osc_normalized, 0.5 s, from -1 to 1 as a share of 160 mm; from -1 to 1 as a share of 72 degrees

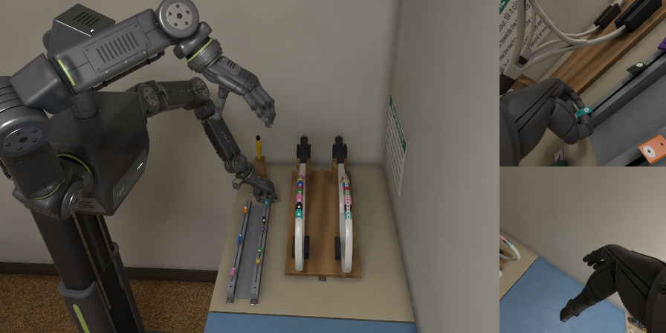R 484 -142 722, 0 0 -100, 100 0 0, 81, tips 13 -10 103, 18 89 104, 3 90 105, -11 90 102, -24 88 86. L 376 447 36, 6 1 -100, -99 -9 -6, 3, tips 14 -27 90, 15 -49 91, 5 -37 62, -8 -34 55, -18 -33 50. Base. Camera 683 -836 1097, -23 80 -56, 97 22 -8

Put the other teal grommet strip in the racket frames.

[0.000, 0.000, 0.000, 0.000, 0.000, 0.000, -1.00, 0.000, 0.000, 0.000, 0.000, 0.000, 0.000, 0.000, 0.000, 0.000, 0.000, 0.000, 0.000, 0.000, 0.000, 0.000, 0.001, 0.004, 0.070, 0.000, 0.000, 0.000, 1.00, 0.001, -0.015, -0.004, 0.001, 0.014, -0.001, 0.000, -0.001, -0.027, 0.000, 0.000, -0.018, 0.004, 0.000, -0.015, 0.000, 0.000, 0.000]
